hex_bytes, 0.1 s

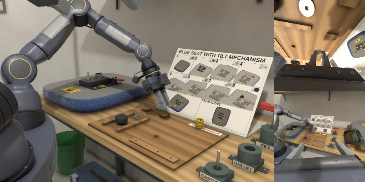R -61 -24 375, 43 41 81, 89 -5 -45, 110. L 112 315 894, 39 86 -33, 66 -1 75, 17. Base. Camera 391, 0 28 96, 100 0 0

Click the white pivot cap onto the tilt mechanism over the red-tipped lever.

8008008008008008000008E786D6EE7B8810770FFF800800800
